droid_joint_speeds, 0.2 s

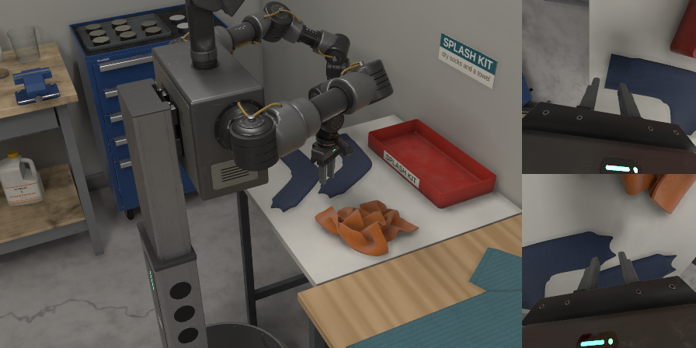R joints 94 -15 -121 90 -58 4 75, 421 65 907, -1 0 -100, -87 -49 1, 34. L joints 92 30 -125 64 -59 16 -57, 620 367 907, 0 0 -100, -10 -100 0, 34. Torso joints 819. Base. Camera -326 -1337 1990, 29 78 -56, 92 -38 -5

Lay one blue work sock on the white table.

[-0.18, -0.02, -0.05, -0.14, 0.00, -0.10, -0.11, 0.69, -0.14, -0.07, -0.03, -0.17, 0.08, 0.04, -0.06, 0.69, -0.001, 0.000, 0.000, 0.00]
